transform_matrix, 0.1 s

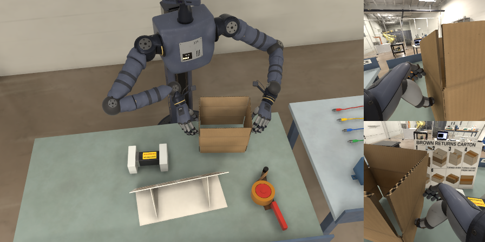R 412 -98 938, 25 49 -84, 89 -46 0, 65, tips 14 7 124, 21 87 125, 4 87 125, -12 87 121, -28 89 109. L 517 154 939, 8 -65 -76, -87 33 -37, 65, tips 15 -6 125, 21 -87 125, 4 -87 125, -12 -88 122, -27 -89 109. Base. Camera 1351 -486 2273, -59 20 -79, 37 93 -4
right matrix: 0.388 0.886 0.252 0.412 0.740 -0.463 0.487 -0.098 0.549 -0.002 -0.836 0.938; gripper: 0.065; thumb: 0.014 0.007 0.124; index: 0.021 0.087 0.125; middle: 0.004 0.087 0.125; ring: -0.012 0.087 0.121; little: -0.028 0.089 0.109
left matrix: -0.486 -0.871 0.076 0.517 -0.689 0.328 -0.646 0.154 0.537 -0.367 -0.760 0.939; gripper: 0.065; thumb: 0.015 -0.006 0.125; index: 0.021 -0.087 0.125; middle: 0.004 -0.087 0.125; ring: -0.012 -0.088 0.122; little: -0.027 -0.089 0.109
base: 0.000 0.000 0.000

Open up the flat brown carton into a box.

right matrix: 0.333 0.869 0.366 0.404 0.777 -0.473 0.415 -0.094 0.534 0.146 -0.833 0.924; thumb: 0.019 0.007 0.125; index: 0.022 0.086 0.125; middle: 0.004 0.086 0.125; ring: -0.012 0.087 0.122; little: -0.027 0.090 0.109
left matrix: -0.566 -0.805 0.177 0.516 -0.663 0.317 -0.679 0.149 0.490 -0.501 -0.713 0.925; thumb: 0.019 -0.006 0.125; index: 0.022 -0.087 0.125; ring: -0.012 -0.087 0.122
